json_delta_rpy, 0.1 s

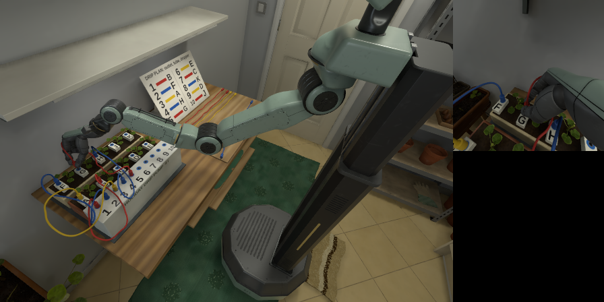R 783 437 948, -4 50 -86, 99 13 3, 0, tips 20 43 148, 22 70 150, 8 54 76, -14 51 68. Base. Camera 80 674 1613, 27 -64 -72, -88 -47 9

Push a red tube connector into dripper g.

{"arm": {"position": {"x": 0.2, "y": -0.7, "z": -4.3}}}
